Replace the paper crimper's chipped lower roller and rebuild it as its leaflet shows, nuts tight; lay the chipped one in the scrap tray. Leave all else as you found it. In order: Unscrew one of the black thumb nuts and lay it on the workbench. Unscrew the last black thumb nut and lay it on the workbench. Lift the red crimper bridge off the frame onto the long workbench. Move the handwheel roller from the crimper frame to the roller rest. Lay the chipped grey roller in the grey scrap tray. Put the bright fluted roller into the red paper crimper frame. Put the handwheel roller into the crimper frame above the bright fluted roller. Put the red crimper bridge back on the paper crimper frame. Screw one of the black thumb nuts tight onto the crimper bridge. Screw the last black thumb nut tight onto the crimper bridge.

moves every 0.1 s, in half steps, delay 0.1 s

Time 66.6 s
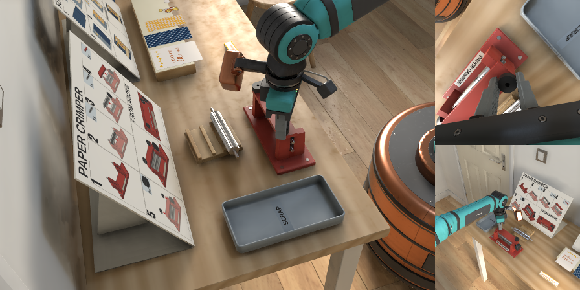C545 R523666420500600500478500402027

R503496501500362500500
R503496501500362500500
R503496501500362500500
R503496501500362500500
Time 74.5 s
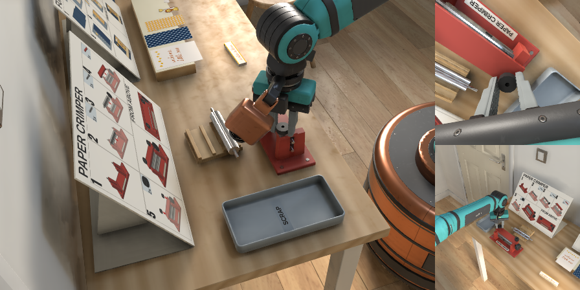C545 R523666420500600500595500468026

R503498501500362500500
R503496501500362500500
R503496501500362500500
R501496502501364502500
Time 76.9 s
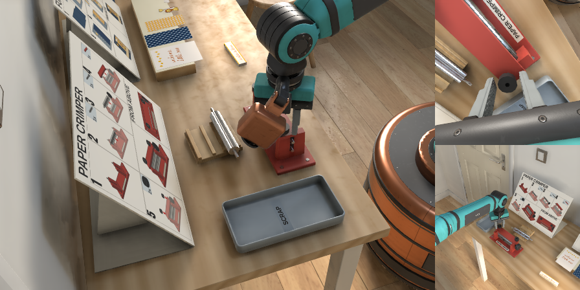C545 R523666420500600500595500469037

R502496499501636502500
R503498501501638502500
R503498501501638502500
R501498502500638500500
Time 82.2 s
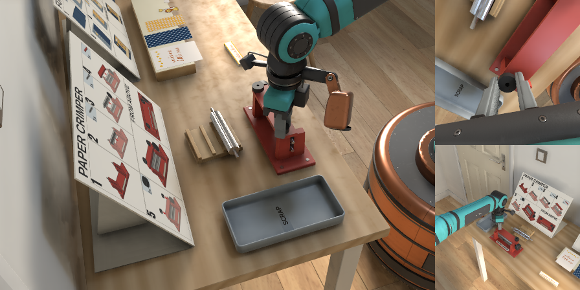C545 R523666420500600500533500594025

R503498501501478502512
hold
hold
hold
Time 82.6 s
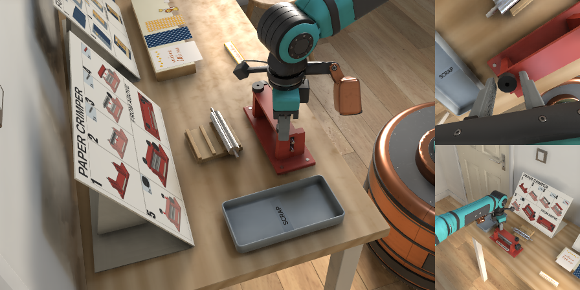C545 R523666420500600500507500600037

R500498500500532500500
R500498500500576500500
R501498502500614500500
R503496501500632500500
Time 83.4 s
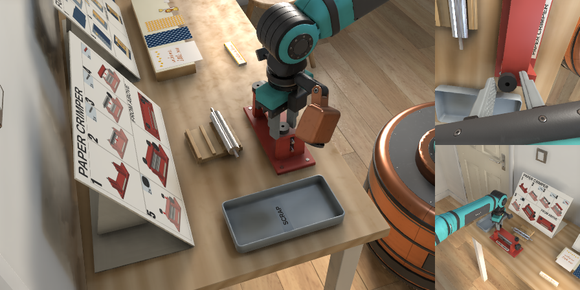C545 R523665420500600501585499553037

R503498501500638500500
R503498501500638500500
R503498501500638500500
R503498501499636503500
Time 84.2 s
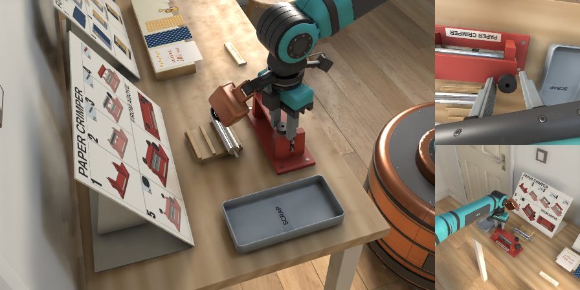C545 R523666420501600500549500413037

R500496500500638500500
R503498501501636502500
R503498501501636502500
R503498501500638500500
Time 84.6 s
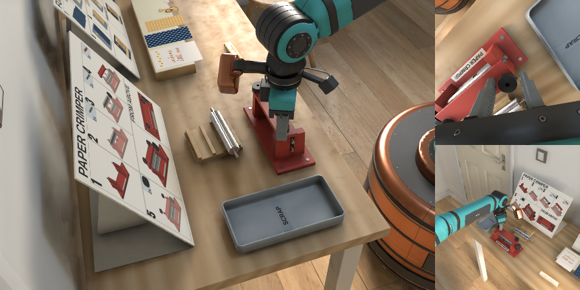C545 R523666420500600499470500405037

R500498500500638500500
R500498500500638500500
R500498500500636500500
R503496501500636500500
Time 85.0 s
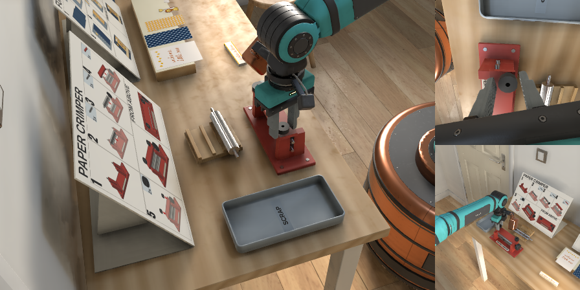C545 R523666420500600500410500456037

R503496501499638498500
R503498501499638498500
R500498500499620498500
R500498500500578500500
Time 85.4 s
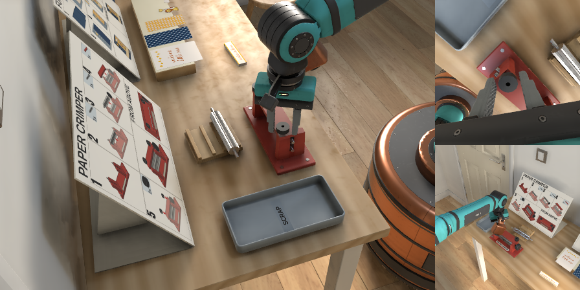C545 R523665420500600500406500534037

R501498502500536500500
R503498501500510500500
hold
hold
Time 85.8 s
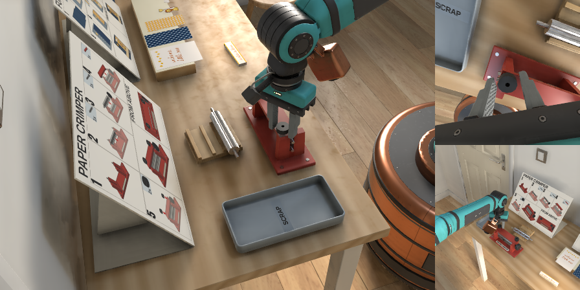C545 R523666420500600500424500564037

R501498502500500500479
hold
hold
hold
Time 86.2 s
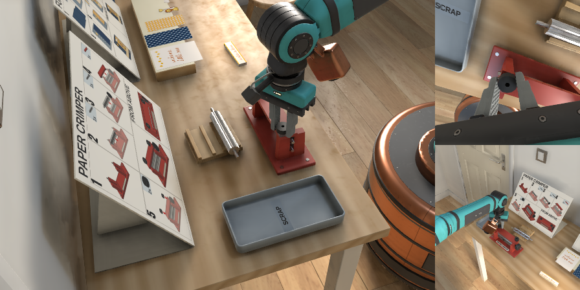C545 R523666420500600500424500565026

R503496501500496500500
R503496501500462500500
R503496501500420500500
R503496501500382500500
R503496501500368500500
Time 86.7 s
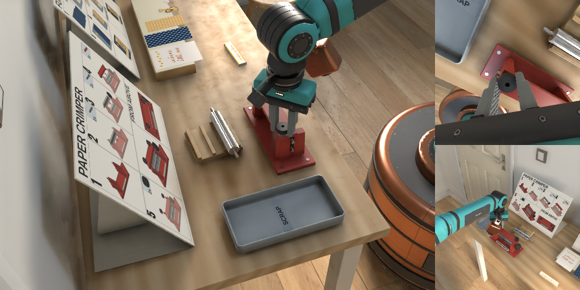C545 R523666420500600500409500542026

R503496501500364500500
R503496501500362500500
R503496501500362500500
R503496501500362500500
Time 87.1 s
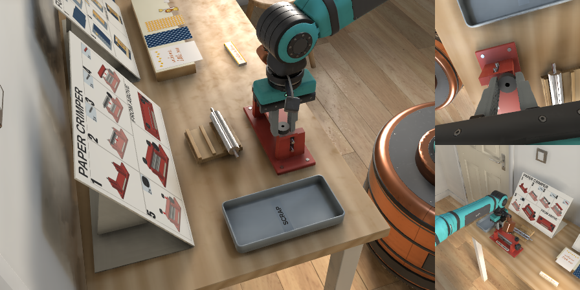C545 R523666420500600500407500464026

R503496501500362500500
R503496501500362500500
R503496501500362500500
R503496501501364502500
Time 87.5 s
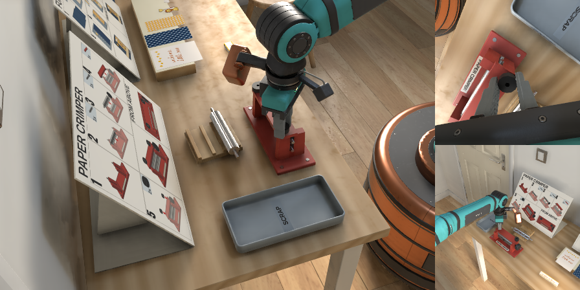C545 R523666420501600499462500408026

R503496501501364502500
R503496501501364502500
R503496501500362500500
R503496501500362500500
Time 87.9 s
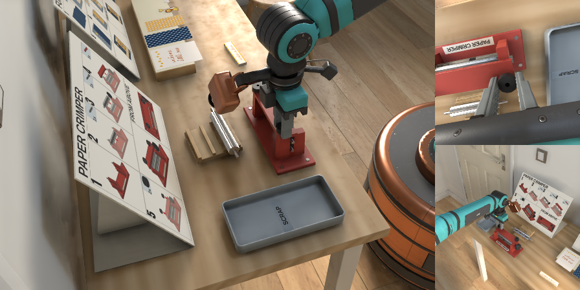C545 R523666420500600500540500408026

R503496501500362500500
R503496501500362500500
R503496501500362500500
R503496501500362500500
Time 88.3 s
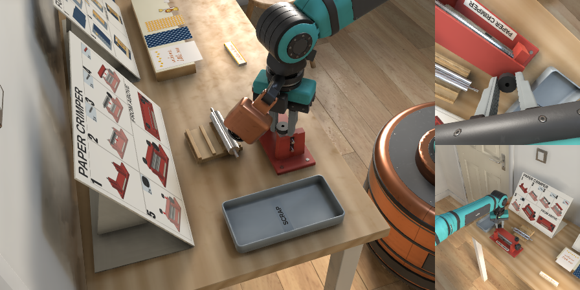C545 R523665420500600500594500466026

R503496501500364500500
R503496501500364500500
R501498502500364500500
R501498502500362500500
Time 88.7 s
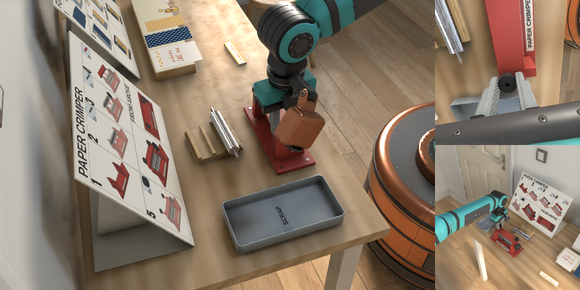C545 R523665420500600500590500544026

R501498502500362500500
R503498501502362499500
R503498501502384499500
R503496501502426499500
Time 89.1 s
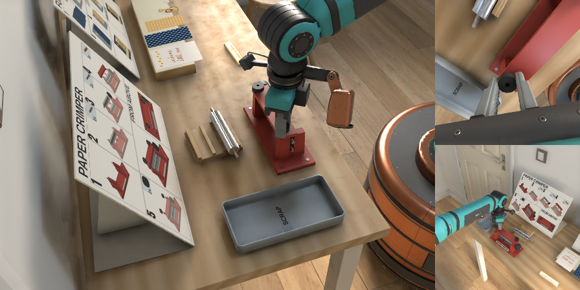C545 R523665420499600500529500596026

R501492502
R501488502
R503486501500498500500
hold
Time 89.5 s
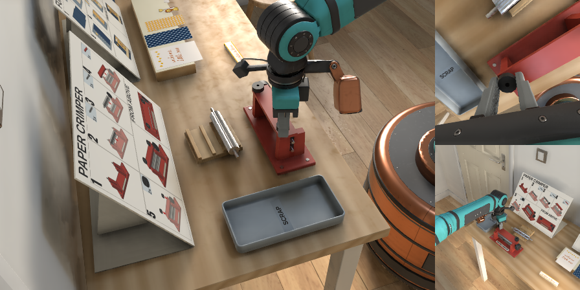C545 R523664420500600500507500600026

hold
hold
R500498500
hold
hold
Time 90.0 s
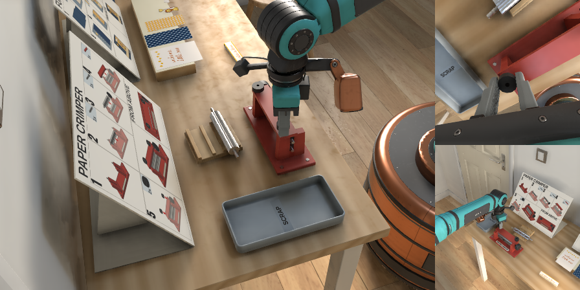C545 R523664420500600500507500600026

hold
R516480495
R533468490
R569472476
R598496466
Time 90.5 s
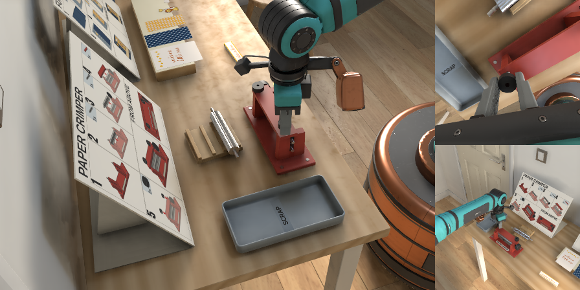C545 R525662419500600500507500600026

R617526459
R616552460
R588582469
R554606482
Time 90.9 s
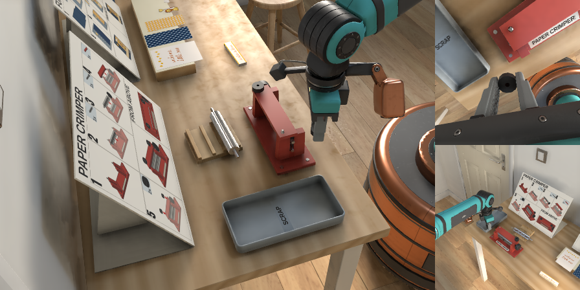C545 R542664413499600501507499600026

R525608492
R510592497
R504566500
R501546502
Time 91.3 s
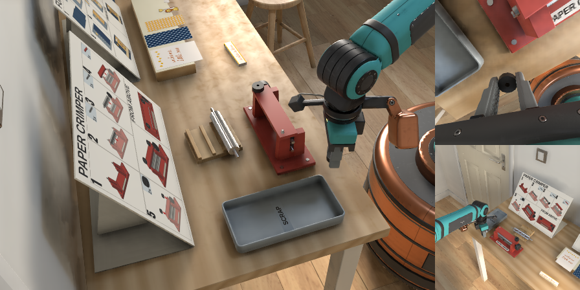C545 R549681410500600501507499600026

R501526502
hold
hold
hold
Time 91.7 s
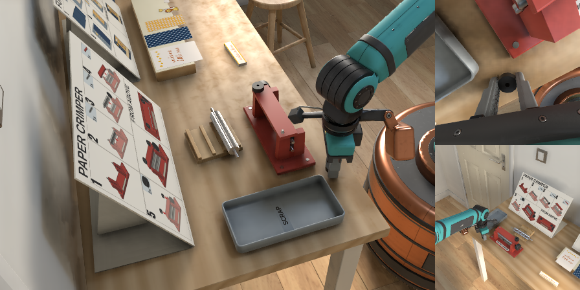C545 R549688410500600500507500600026

R501498502500500500514
hold
hold
hold
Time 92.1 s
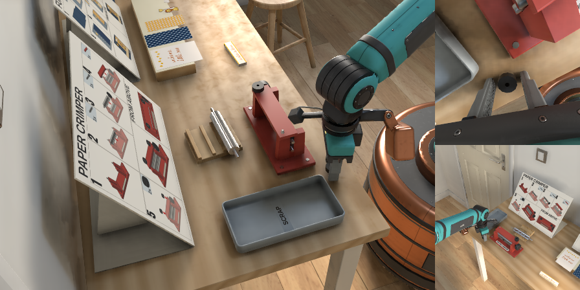C545 R549688410500600500507500600040

R503494501
R503474501
R501448502
R501418502
R498398504500502500500
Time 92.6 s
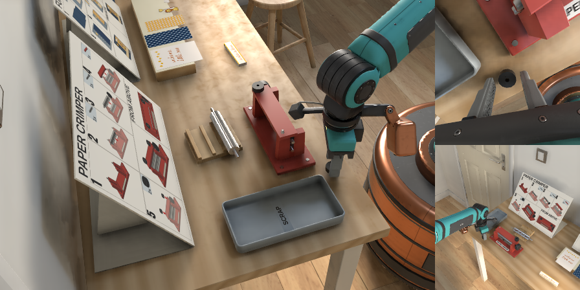C545 R549683410500600500507500600040

R493394511500514500500
R486404520500532500500
R481428527500572500500
R478450529500610500500
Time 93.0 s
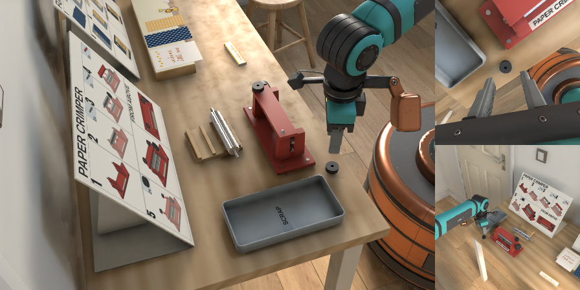C545 R548666412500600500517500598040

R475466533500636500500
R474474534500646500500
R471478538501648502500
R470480541501648502500
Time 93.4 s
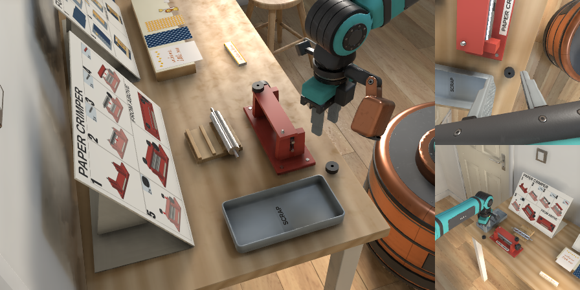C545 R543661418501600500581499558040

R469482542501648502500
R470484543500648500500
R469484542500648500500
R469486542501648502500
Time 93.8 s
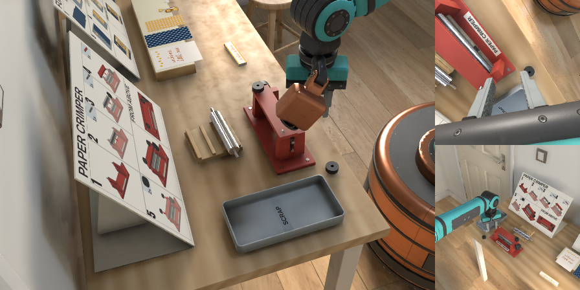C545 R538658425501600500597499475040

R469488542501648502500
R468490544501648502500
R467492543501648502500
R467492543501648502500
